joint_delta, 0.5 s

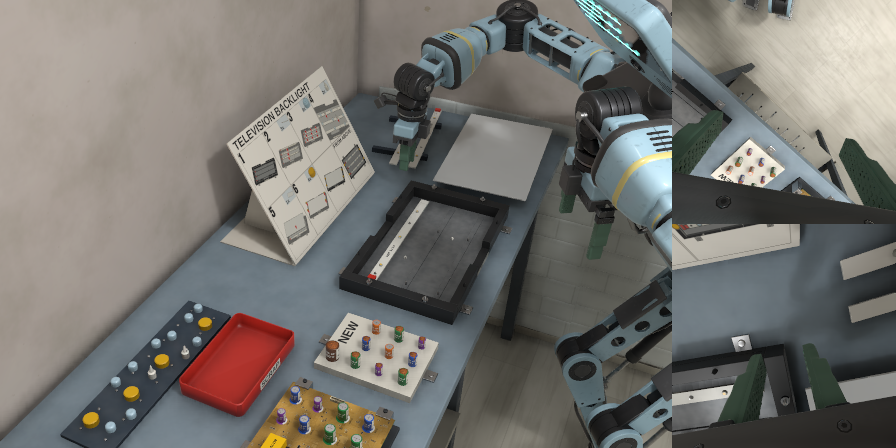R joints 138 66 -118 101 -86 76 62, 499 -408 83, 1 -1 -100, -48 -88 0, 36. L joints 146 51 -78 127 124 -103 83, 342 200 316, -1 -2 -100, -2 100 -2, 110. Torso joints 355. Base. Camera 831 1127 1025, -8 -81 -59, -100 10 1

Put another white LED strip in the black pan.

R515606493430489532710500 L497501498502498502500500 T502 B500500500
